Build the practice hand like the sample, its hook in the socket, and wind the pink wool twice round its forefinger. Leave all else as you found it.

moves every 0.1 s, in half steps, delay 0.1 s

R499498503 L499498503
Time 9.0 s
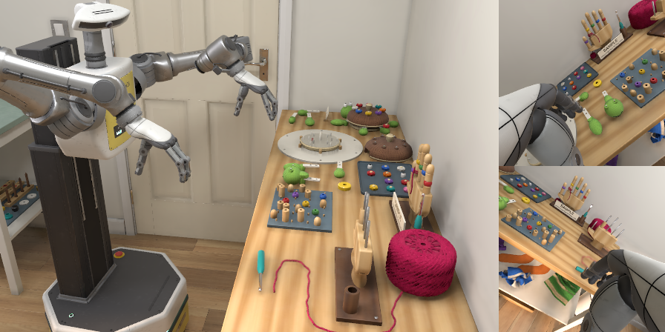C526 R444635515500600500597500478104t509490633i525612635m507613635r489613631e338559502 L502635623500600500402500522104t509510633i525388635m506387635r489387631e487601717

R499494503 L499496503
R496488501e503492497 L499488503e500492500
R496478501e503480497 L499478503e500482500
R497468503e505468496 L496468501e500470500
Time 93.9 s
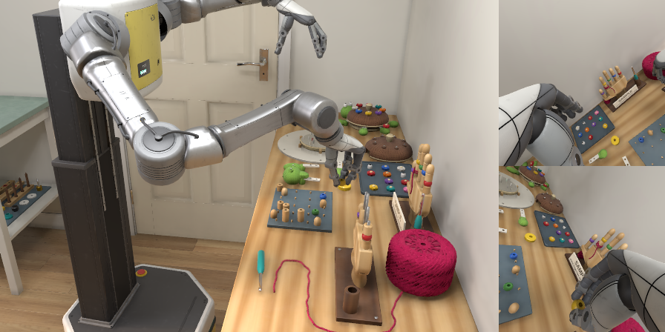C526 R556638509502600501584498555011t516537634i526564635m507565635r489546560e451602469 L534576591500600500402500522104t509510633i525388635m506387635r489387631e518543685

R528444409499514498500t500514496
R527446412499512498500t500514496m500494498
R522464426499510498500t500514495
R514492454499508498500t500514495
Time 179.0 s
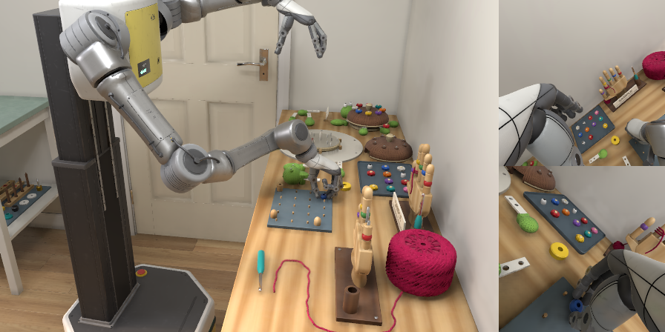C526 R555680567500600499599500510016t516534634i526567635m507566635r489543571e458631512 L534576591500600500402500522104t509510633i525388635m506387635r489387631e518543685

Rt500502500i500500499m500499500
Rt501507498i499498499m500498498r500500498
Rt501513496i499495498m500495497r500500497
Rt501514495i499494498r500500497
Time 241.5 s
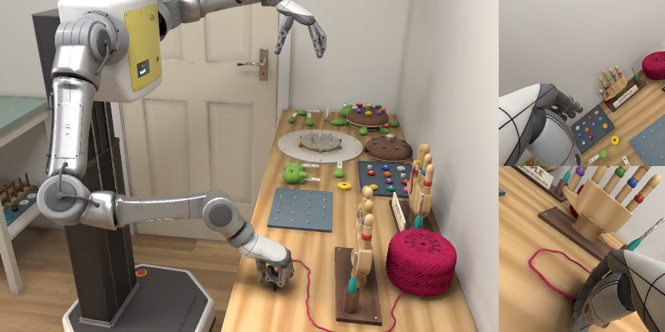C526 R512685468507600499598493482000t519545623i520557624m507547573r489544565e396634477 L534576591500600500402500522104t509510633i525388635m506387635r489387631e518543684

R499458503t501509496i501490495m500500497r500501497
R499450503500500500500t501509496m500500497
R498454501t501510496m500501498r500501498
R498470501t501510496m500501498
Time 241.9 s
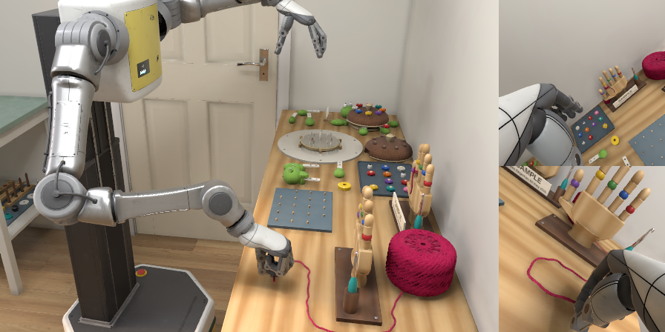C526 R512677468507600499598493482000t519545623i519557624m507547569r489545562e396632475 L533576591500600500402500522104t509510633i525388635m506387635r489387631e518543684

Rt501510496m500501499r500502499
Ri502490495
Rt501510495
R500496500t501511495
R506482487499500498500t501511495
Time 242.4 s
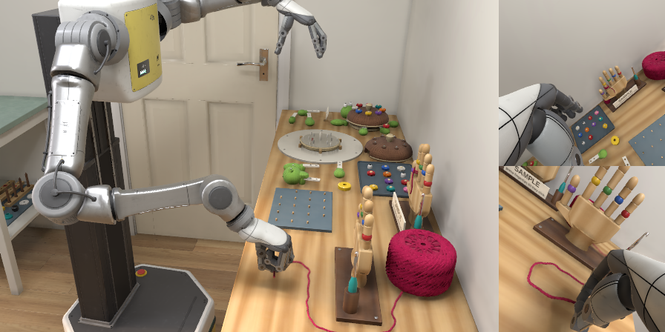C526 R512675468507600499598493482000t519545623i520557624m507548568r489547560e396630473 L534576591500600500402500522104t509510633i525388635m506387635r489387631e518543685

R510466472498500494500t501511495
R520446453499500492500t501511495
R528432439498498490500t501511495
R530422430497498488500t501511495
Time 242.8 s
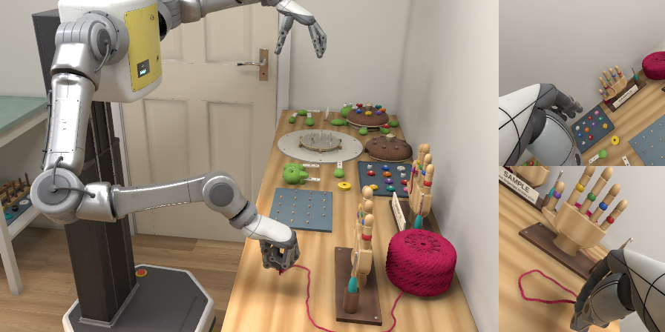C526 R516667460511599498598489482000t519545623i520557624m507548568r489547560e397627470 L533576591500600500402500522104t509510633i525388635m506387635r489387631e518543685

R530422430497500488500t501511495
R532418429497500488500t501511495
R532420429497500486500t501511495
R535420432497500486500t501511495
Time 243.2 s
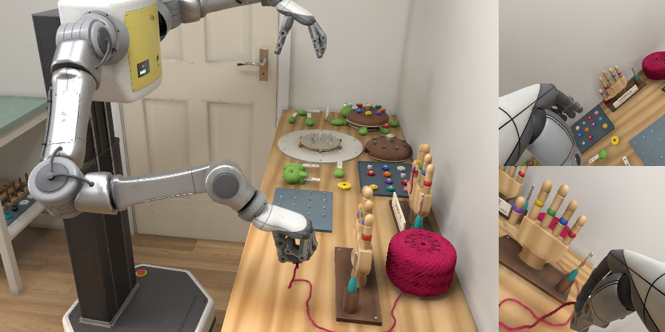C526 R523651445519598497597481483000t519545623i520557624m507548568r489547560e402618462 L534576591500600500402500522104t509510633i525388635m506387635r489387631e518543685

R541420436497500488500t501511495
R551422443497500488500t501511495
R561424452497498488500t501511495
R573428462498498490500t501511495
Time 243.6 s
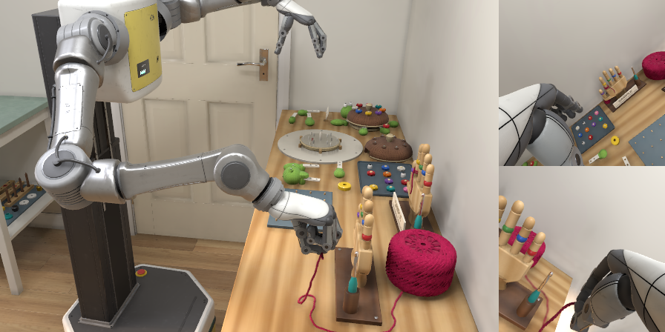C526 R534635432528596496595472484000t519545623i520557624m507548568r489547560e409609457 L533576591500600500402500522104t509510633i525388635m506387635r489387631e518543685

R581432472497500493500t501511495
R588438484497502493500t501511495
R592442493497500493500t501511495
R594446508498500494500t501511495
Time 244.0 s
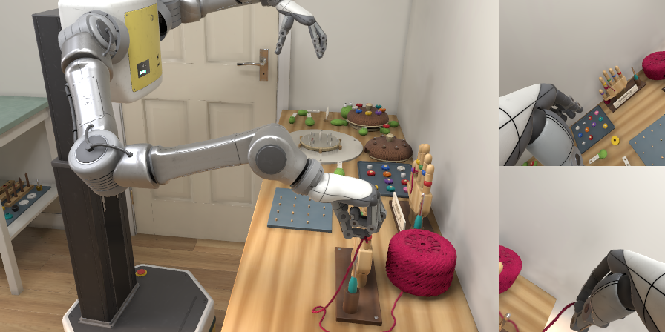C526 R552622426533594495593467485000t519545623i520557624m507548568r489547560e427601456 L534576591500600500402500522104t509510633i525388635m506387635r489387631e518543685

R593452523498500494500t501511495
R587464549498500494500t501511495
R575478574t501511495
R555494594t501511495
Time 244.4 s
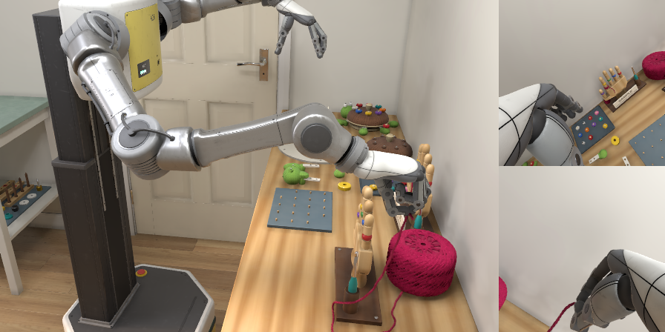C526 R571614432536593495592464486000t519545623i520557624m507548568r489547560e446595462 L534576591500600500402500522104t509510633i525388635m506387635r489387631e518543685

R539506607t501511495
R526514613499500498500t501511495
R521516612t501511495
R520516610t501511495
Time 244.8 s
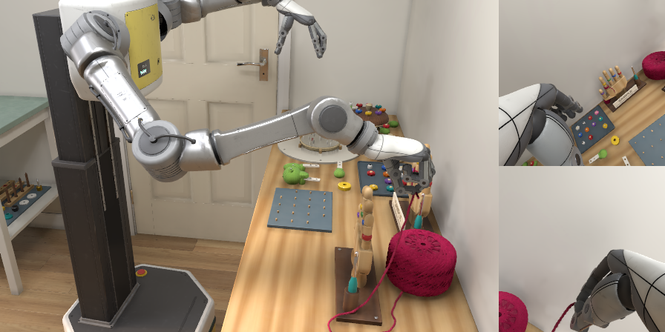C526 R579615453536593494592463486000t519545623i520557624m507548568r489547560e453601470 L533576591500600500402500522104t509510633i525388635m506387635r489387631e518543685

R516518610t501511495
R488522593t501511495
R454526574t501511495
R420520547t501511495
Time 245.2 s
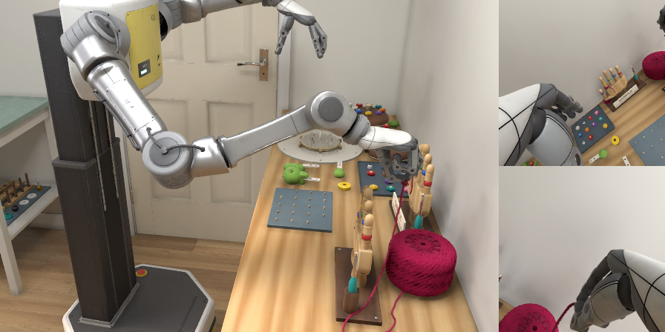C526 R579620474537593494592463485000t519545623i520557624m507548568r489547560e455609477 L534577591500600500402500522104t509510633i525388635m506387635r489387631e518543684

R396508526t501511495
R388502517501500502500t501511495
R386502517502500506500t501511495
R391506518503500512500t501511495
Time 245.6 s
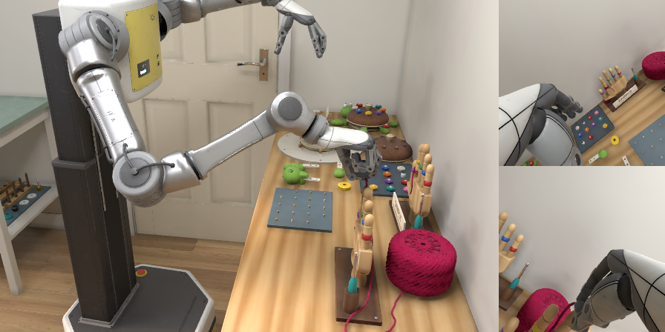C526 R559622480537593494592463485000t519545623i520557624m507548568r489547560e439619475 L533576591500600500402500522104t509510633i525388635m506387635r489387631e518543685

R391512518503498518500t501511495
R393518517504498526500t501511495
R395522516504500533500t501511495
R395522516505500535500t501511495
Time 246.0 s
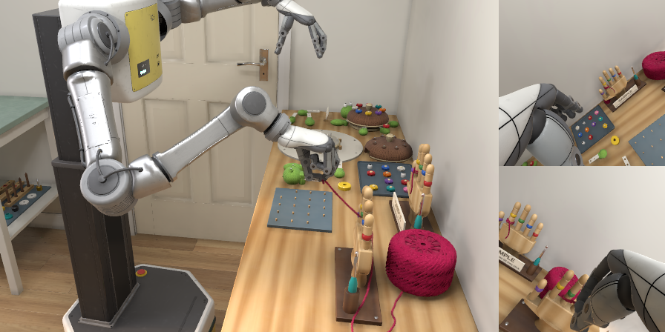C526 R536625484524597496596475485000t519545623i520557624m507548568r489547560e424622470 L534576591500600500402500522104t509510633i525388635m506387635r489387631e518543685

R395522516505498535500t501511495
R393522517505498535500t501511495
R395522518506500532500t501511495
R400522519506500532500t501511495
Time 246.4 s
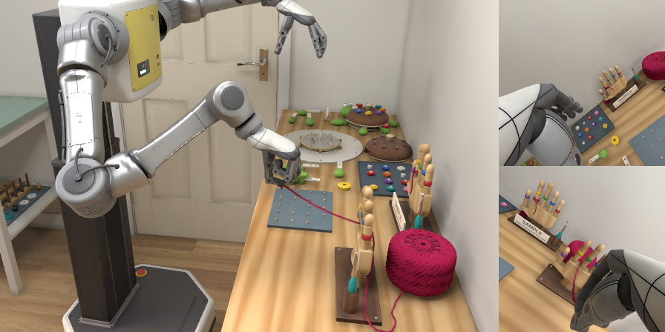C526 R513630487502600500599498484000t519545623i520557624m507548568r489547560e414619465 L534576591500600500402500522104t509510633i525388635m506387635r489387631e518543685

R409520515506498530500t501511495
R434514511503498523500t501511495
R457510506501500514500t501511495
R478504504501500508500t501511495
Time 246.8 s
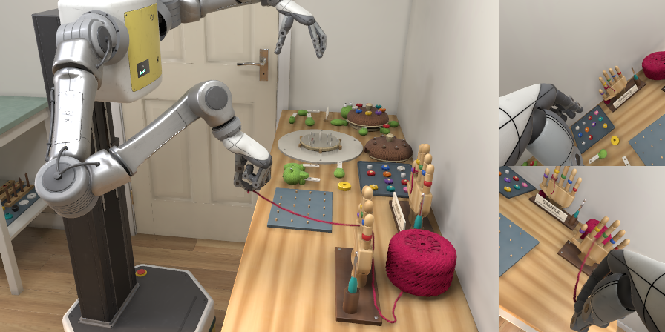C526 R496634490485599502598515484000t519545623i520557624m507548568r489547560e405617462 L533576591500600500402500522104t509510633i525388635m506387635r489387631e518543685

Rt501511495
Rt501511495
Rt501511495
Rt501511495
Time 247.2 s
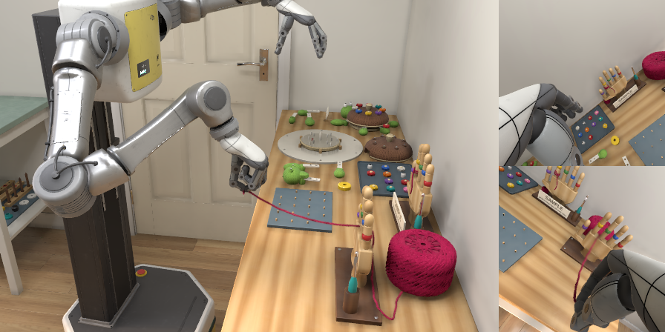C526 R495635490483599503597517484000t519545623i520557624m507548568r489547560e404617462 L534576591500600500402500522104t509510633i525388635m506387635r489387631e518543685

Rt501511495
Rt501511495
R513494501499500496500t501511495
R532488500498500490500t501511495
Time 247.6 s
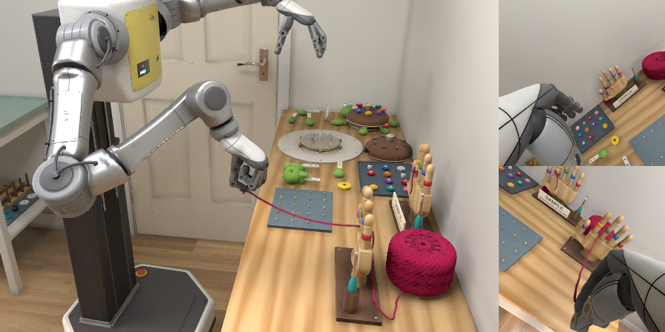C526 R495635490483599503597517484000t519545623i520557624m507548568r489547560e404617462 L533576591500600500402500522104t509510633i525388635m506387635r489387631e518543684

R560482500497500482500t501511495
R585478498497500475500t501511495
R598474497494500470500t501511495
R602472496494500468500t501511495
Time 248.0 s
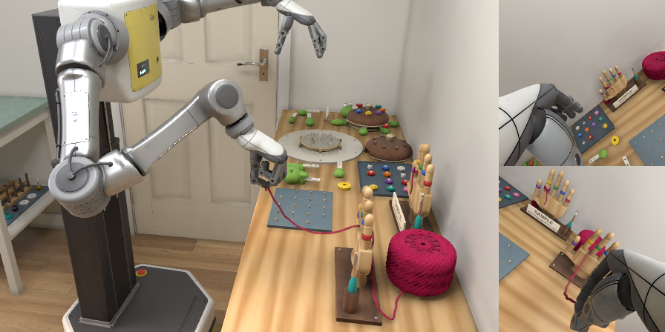C526 R510631489496600501599504484000t519545623i520557624m507548568r489547560e411618463 L534576591500600500402500522104t509510633i525388635m506387635r489387631e518543684

R604472495493500466500t501511495
R604474497495500465500t501511495
R604474497495500465500t501511495
R604474495494500468500t501511495
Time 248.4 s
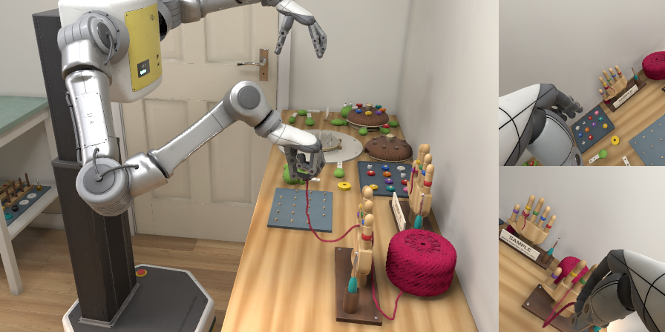C526 R533626488519598497597481485000t519545623i520557624m507548568r489547560e422621468 L534576591500600500402500522104t509510633i525388635m506387635r489387631e518543684

R604478495493500473500t501511495
R608482496496500478500t501511495
R610488490499500486500t501511495
R610496484t501511495
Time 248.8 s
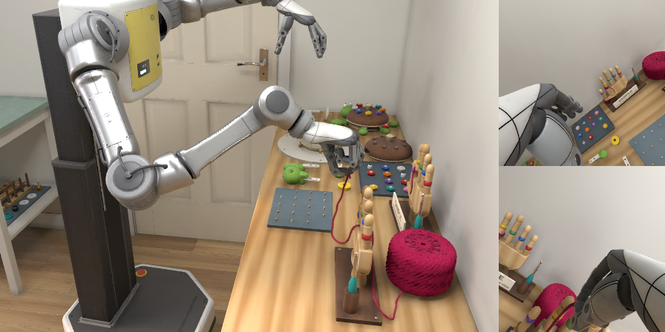C526 R557622486535594495593465486000t519545623i520557624m507548568r489547560e436621475 L534576591500600500402500522104t509510633i525388635m506387635r489387631e518543684

R607506477t501511495
R602516470t501511495
R594534465t501511495
R584550462499502496500t501511495
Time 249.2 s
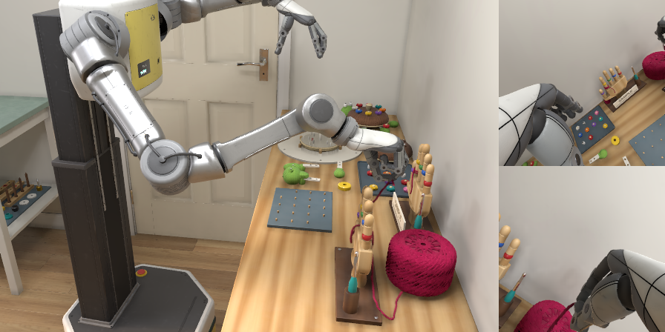C526 R579625481535593495592464486000t519545623i520557624m507548568r489547560e452615480 L534576591500600500402500522104t509510633i525388635m506387635r489387631e518543684

R555542470t501511495
R522516478t501511495
R475478493t501511495
R433446505t501511495e455508462
